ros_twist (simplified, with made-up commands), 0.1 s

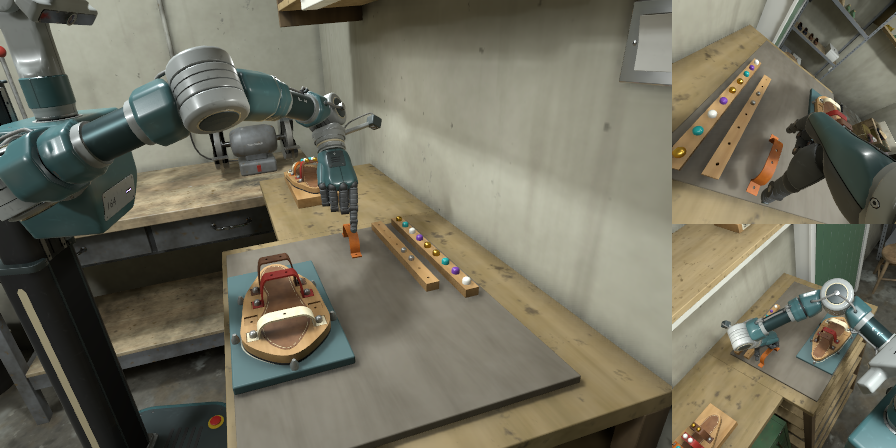R 577 -5 78, 1 0 -100, 13 -99 0, 67, tips 15 -9 124, 15 102 125, 6 44 74, -10 40 66, -22 39 59. Base. Camera 559 -780 415, -1 91 -41, 100 -2 -8

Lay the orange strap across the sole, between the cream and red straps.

twist: {linear: {x: 0.003, y: -0.001, z: -0.012}, angular: {x: 0.00, y: 0.00, z: 0.00}}
gripper: {position: 0.066}
thumb: {thumb_x: 0.000, thumb_y: 0.000, thumb_z: 0.000}
index: {index_x: 0.000, index_y: 0.000, index_z: 0.000}
middle: {middle_x: 0.000, middle_y: 0.000, middle_z: 0.000}
ring: {ring_x: 0.000, ring_y: 0.000, ring_z: 0.000}
little: {little_x: 0.000, little_y: 0.000, little_z: 0.000}
cmd_vel: {linear: {x: 0.000, y: 0.000}, angular: {z: 0.00}}
